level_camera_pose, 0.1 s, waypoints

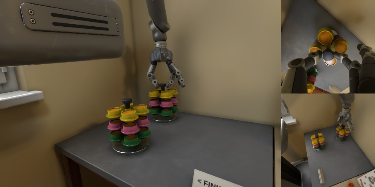R 99 142 831, 0 100 0, 100 0 -6, 30, tips 0 -28 175, 30 95 176, 0 25 178, -30 94 176. Camera 324, -2 22 98, 100 8 0
R525535458500600500600500494030t500500500i500500500m500500500r500500500

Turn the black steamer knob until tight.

R525536458500600500575500434016t500510497i500501500m500483495r500501500
